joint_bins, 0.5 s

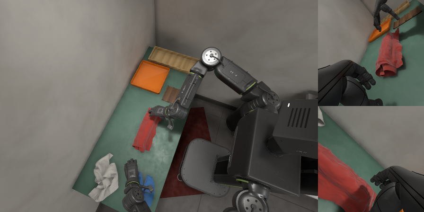R joints 98 28 -113 113 47 -71 98, 507 -63 898, 5 0 -100, 100 0 5, 81, tips 13 -8 104, 17 85 105, 3 87 105, -11 87 103, -23 85 87. L joints 75 68 -91 100 114 -34 -42, 514 231 887, 12 -16 -98, -56 80 -20, 27, tips 13 -19 104, 18 -59 105, 4 -59 105, -10 -59 102, -23 -61 92. Torso joints 677. Base. Camera 383 213 1783, 15 -36 -92, -93 -36 -1

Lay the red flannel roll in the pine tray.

126 102 135 91 151 135 112 255 128 127 128 128 131 127 128 128 128 128 129 128 128 128 128 128 128 128 128 128 128 129 85 128 128 128 128 128 128 128 128 128 128 128 128 128 128 128 128 128 128 128
